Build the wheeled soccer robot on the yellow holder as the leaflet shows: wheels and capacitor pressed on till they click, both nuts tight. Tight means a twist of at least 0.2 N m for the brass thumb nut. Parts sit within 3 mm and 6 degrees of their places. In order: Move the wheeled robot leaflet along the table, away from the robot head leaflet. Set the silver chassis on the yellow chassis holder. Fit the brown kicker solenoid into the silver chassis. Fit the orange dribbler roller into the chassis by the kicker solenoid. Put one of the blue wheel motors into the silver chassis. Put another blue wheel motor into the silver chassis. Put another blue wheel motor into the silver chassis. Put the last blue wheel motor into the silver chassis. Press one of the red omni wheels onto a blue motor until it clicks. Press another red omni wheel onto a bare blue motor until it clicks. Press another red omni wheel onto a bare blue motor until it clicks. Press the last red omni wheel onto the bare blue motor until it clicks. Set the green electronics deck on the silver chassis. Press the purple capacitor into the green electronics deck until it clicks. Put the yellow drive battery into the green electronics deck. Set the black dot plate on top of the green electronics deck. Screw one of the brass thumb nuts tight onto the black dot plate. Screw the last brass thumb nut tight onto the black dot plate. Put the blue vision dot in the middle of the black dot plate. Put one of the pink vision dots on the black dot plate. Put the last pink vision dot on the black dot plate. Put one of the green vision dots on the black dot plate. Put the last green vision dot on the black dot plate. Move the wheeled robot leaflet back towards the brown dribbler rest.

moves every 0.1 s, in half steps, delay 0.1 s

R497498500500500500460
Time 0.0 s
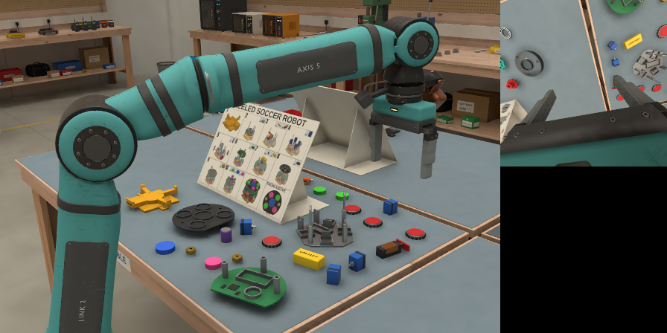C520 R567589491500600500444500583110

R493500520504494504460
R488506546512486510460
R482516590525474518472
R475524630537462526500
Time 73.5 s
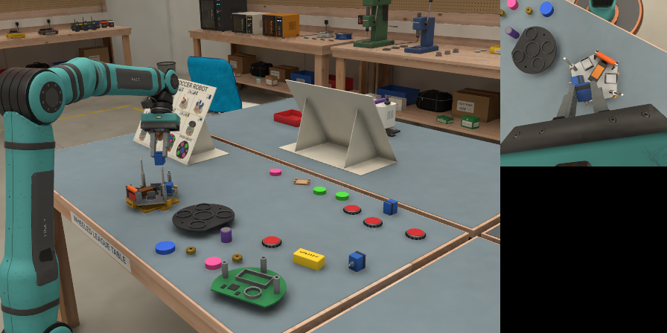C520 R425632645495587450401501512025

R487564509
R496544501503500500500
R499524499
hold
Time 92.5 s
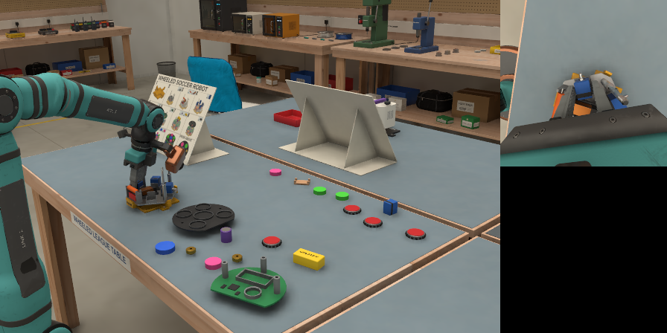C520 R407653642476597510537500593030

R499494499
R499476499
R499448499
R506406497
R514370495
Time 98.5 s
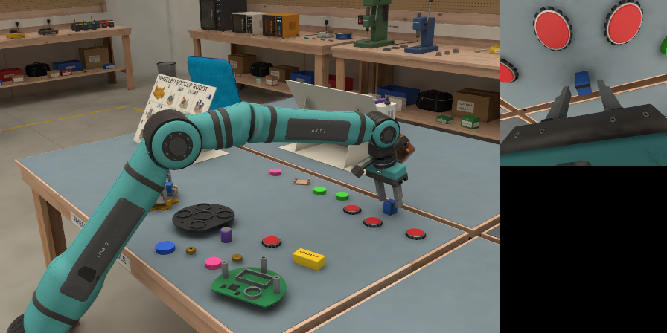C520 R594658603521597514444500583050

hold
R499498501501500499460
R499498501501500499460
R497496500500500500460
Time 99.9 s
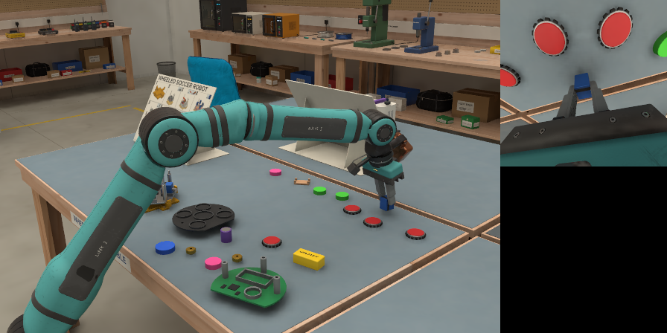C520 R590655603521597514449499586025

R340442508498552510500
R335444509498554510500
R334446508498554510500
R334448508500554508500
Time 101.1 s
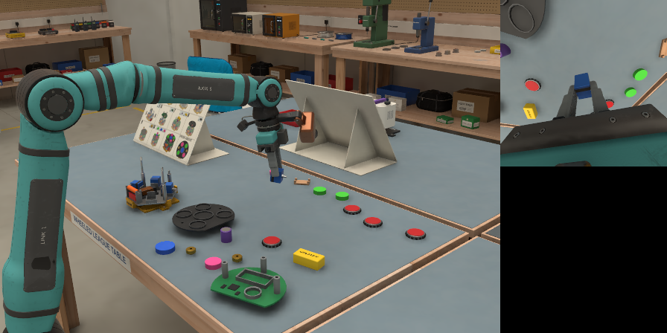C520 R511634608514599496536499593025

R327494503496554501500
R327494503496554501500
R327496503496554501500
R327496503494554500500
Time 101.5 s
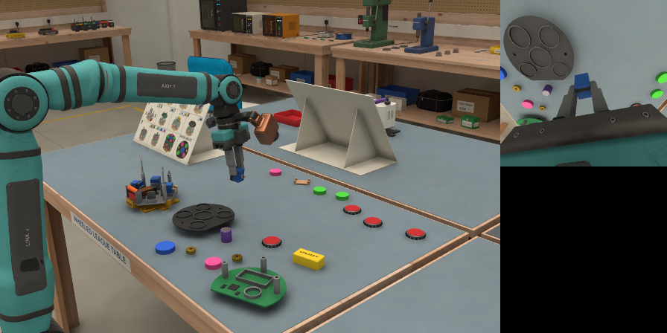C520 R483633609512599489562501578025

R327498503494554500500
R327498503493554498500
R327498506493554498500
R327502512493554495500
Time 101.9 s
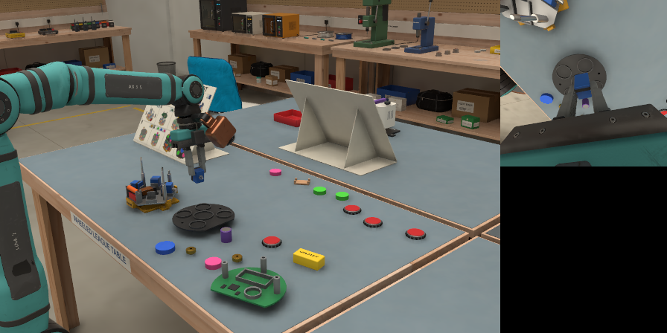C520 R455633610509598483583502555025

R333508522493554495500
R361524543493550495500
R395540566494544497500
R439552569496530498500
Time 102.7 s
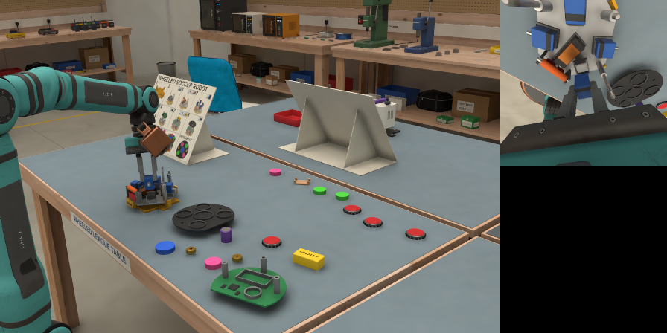C520 R421643624505596474599499515025

R500508500500500500500
hold
hold
hold
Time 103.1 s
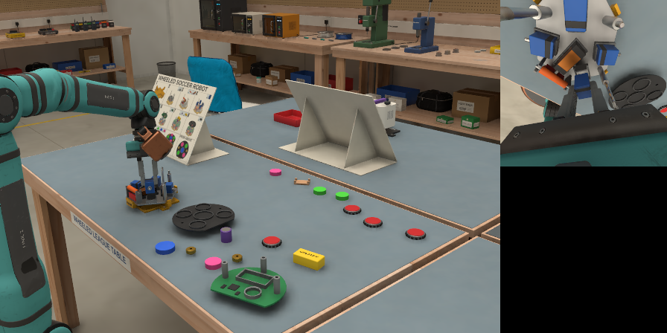C520 R421646625504597474599500515025

hold
hold
R500498497
R502498496
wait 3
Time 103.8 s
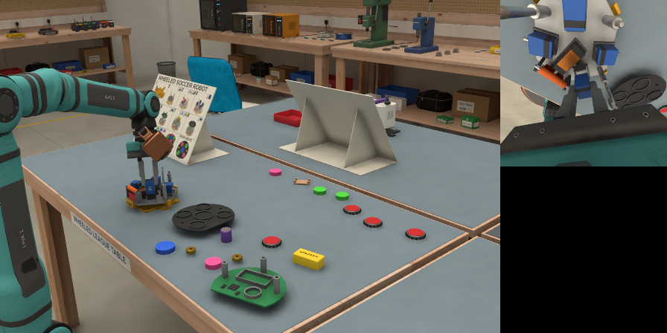C520 R421646624504596474599500515025

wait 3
R500498497
R499500496501500501500
R499504496
R499508496
R499510496
R500512497
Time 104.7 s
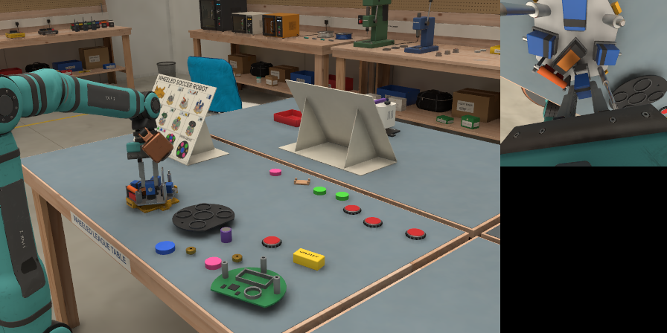C520 R421647624504597474599500515025

R500512500
R499512501
R499512501
R499512501
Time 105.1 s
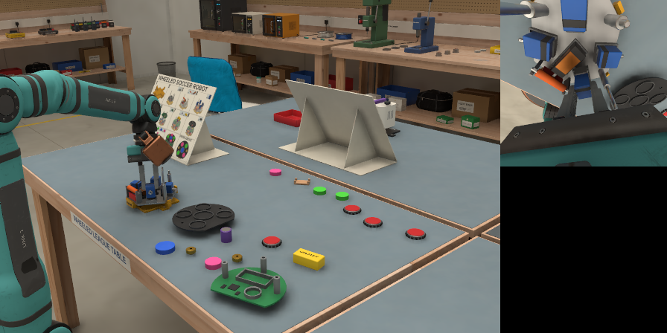C520 R421649624504597474599500515025

R499512499
R499512499
R500512497
R500512497
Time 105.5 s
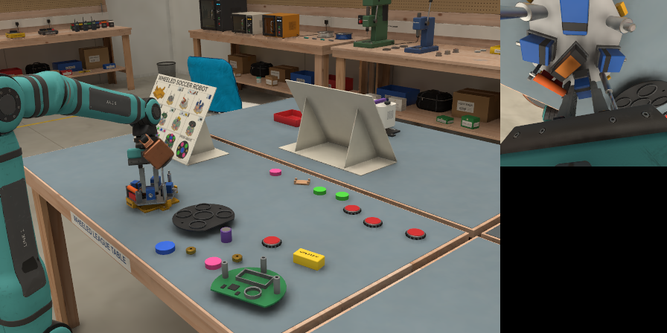C520 R421652625504597474599500515025

R500510497
hold
hold
R499498499
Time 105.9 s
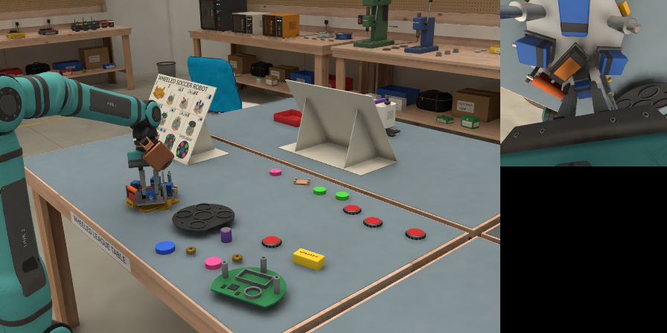C520 R421653625504597474599500515025

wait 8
R500498497500500500510
R500498497500500500505
hold
hold
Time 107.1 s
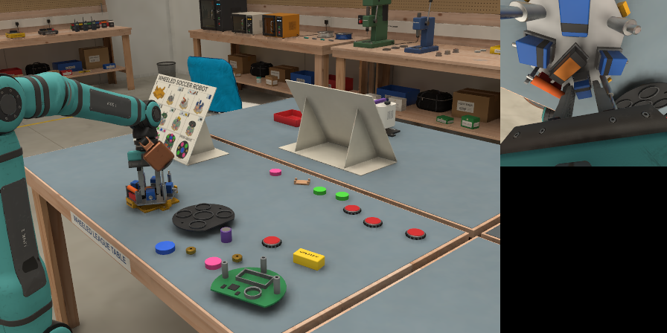C520 R421653625504597474599500515030

R499488499
R499466499
R499430499
R500388497
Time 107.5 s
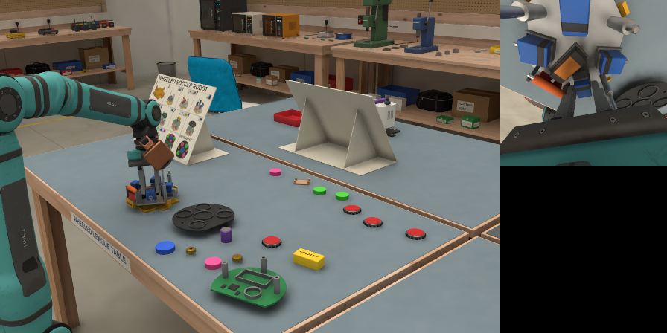C520 R421652625504597474599500515030

R505354493
R516338485
R540344469
R576374444496498498500
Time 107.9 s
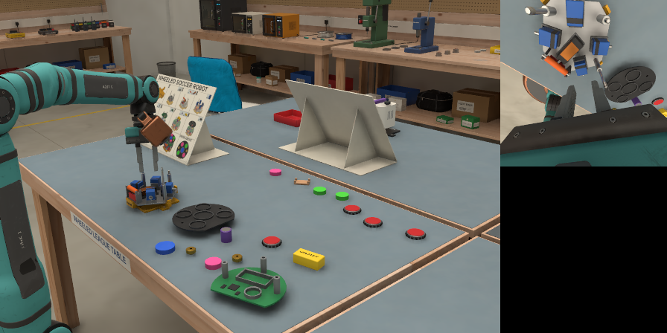C520 R422632624504597475599500515030

R608414423494494497500
R632452407492492497500
R642476401490492495500
R647490397489492497500
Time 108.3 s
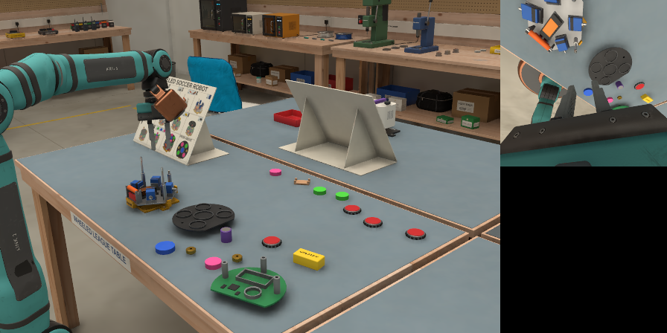C520 R437615614505596473598500517030

R648496395487490495500
R648498395487490495500
R648498395487490495540
R648498395487490495540
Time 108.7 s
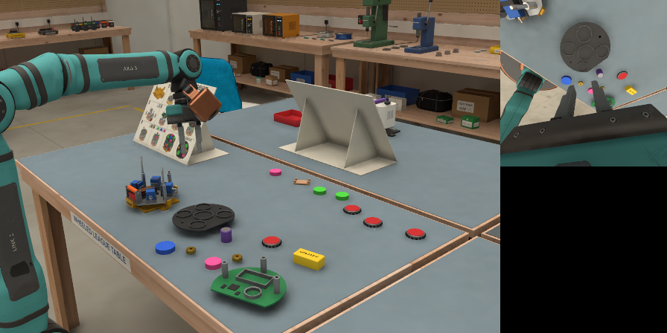C520 R460614597508594468597500522030

R648498395487490495534
R648498395489490494500
R645506398489490494500
R639526400490492495500
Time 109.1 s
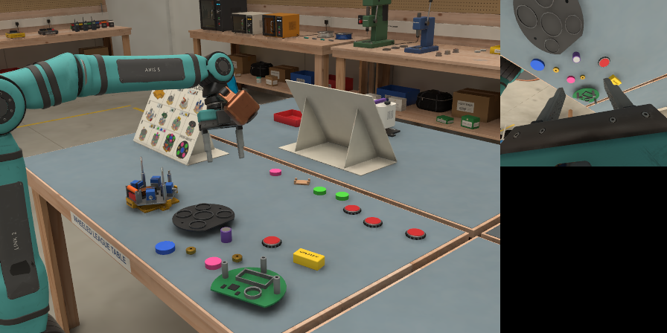C520 R484614581511592462596500528072

R625560411489492497500
R594602431
R562634455
R529650476
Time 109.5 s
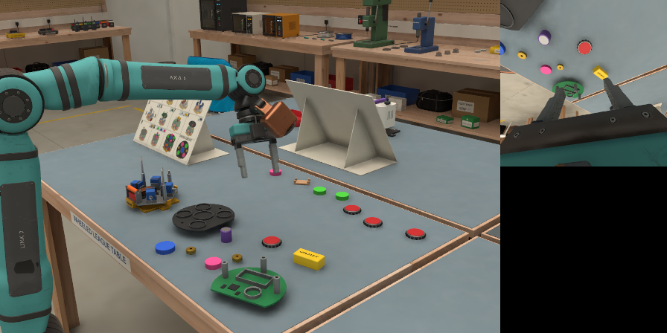C520 R504622566513590458595500532072

R510642491
R502614496
R496578498
R497542500
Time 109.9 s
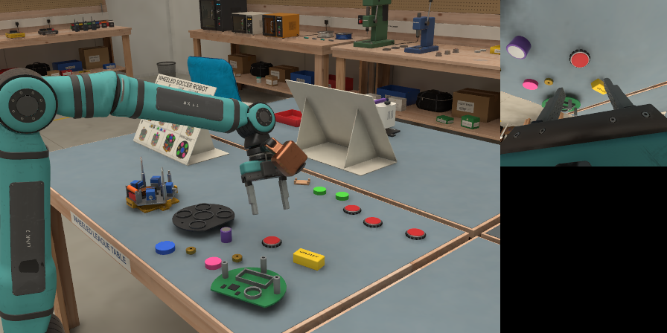C520 R508645563514589457595500532072

R497518500
hold
hold
hold
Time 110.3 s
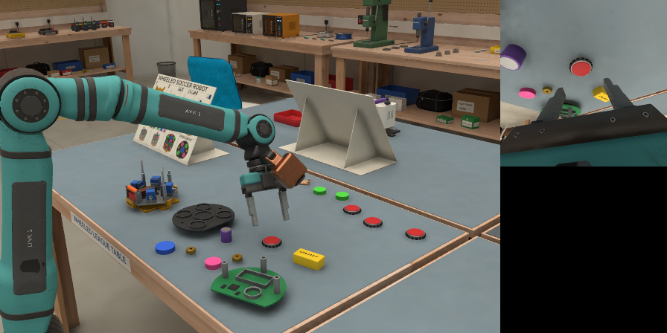C520 R508650563514589457595500532072

hold
hold
hold
R499498501
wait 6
R499506496487500495500
R499514493474500489500
R500522492462500485500
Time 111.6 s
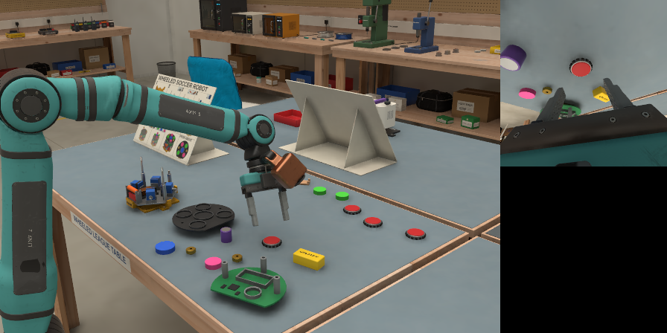C520 R508651563515589457595500532072

R502524493458500484500
R502524493457500485500
R500524494458498484500
R500526494462498485500
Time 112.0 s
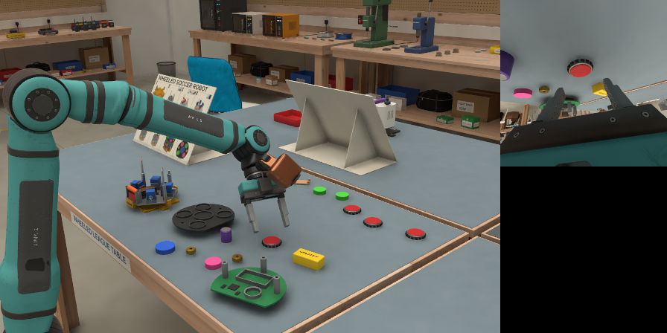C520 R508655562521576438595500532072

R499530496471498489500
R499532496480500493500
R499530499
R499520499
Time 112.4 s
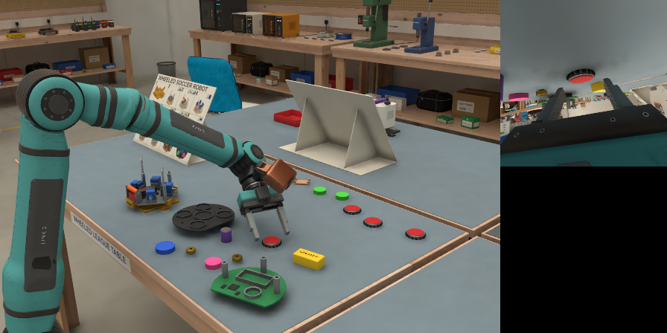C520 R509660561526562426594499533072

R499510499
hold
R499498499500500500460
R499498499500500500460
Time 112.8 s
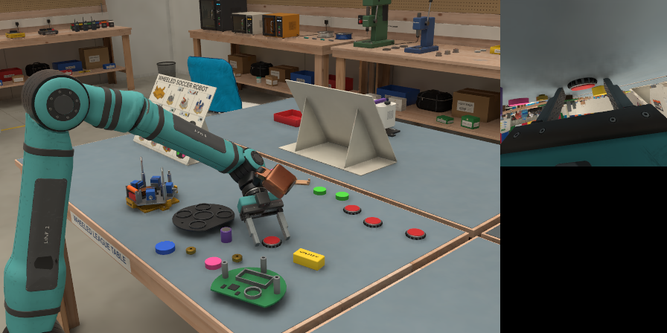C520 R509663561526560425594500533072

R499498499500500500460
R497498500500500500490
R497498500500500500490
R497498500500500500490
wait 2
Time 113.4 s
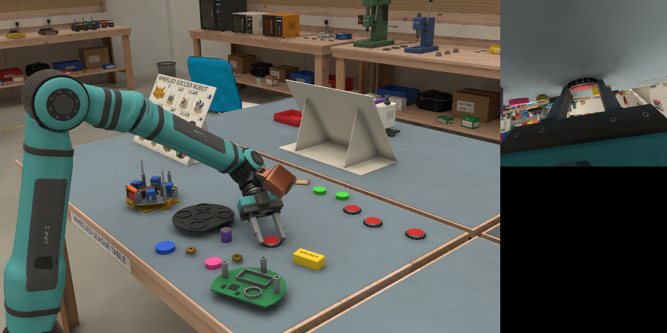C520 R508663561526560425594500533050

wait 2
R499472501503498506500
R493446507506496516500
R473420530515490535500
R445414558524484554500
R419432590531478567500
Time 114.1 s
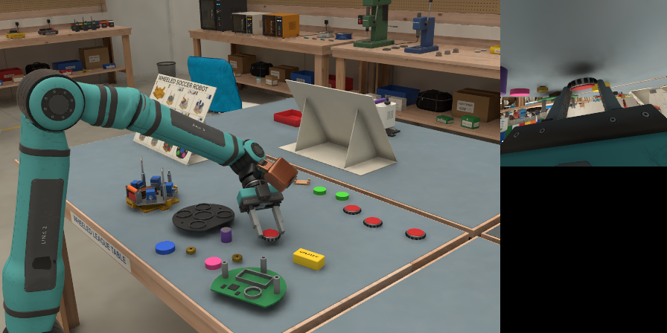C520 R507656562523565427594506535050

R401456611535474571500
R392482625539470573500
R386494631542468570500
R385500632546468569500
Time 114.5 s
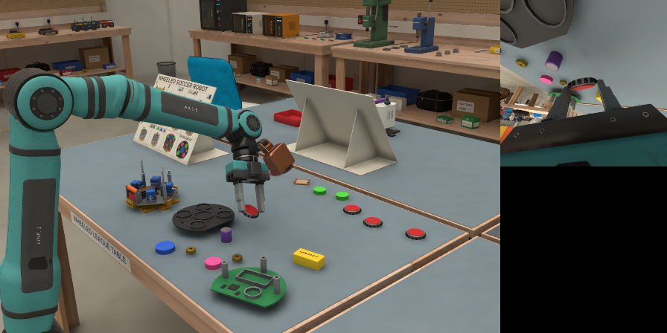C520 R494648579505582443580531551050

R382500632549468566500
R383500633552466563500
R383500633554466562500
R385498632558466558500
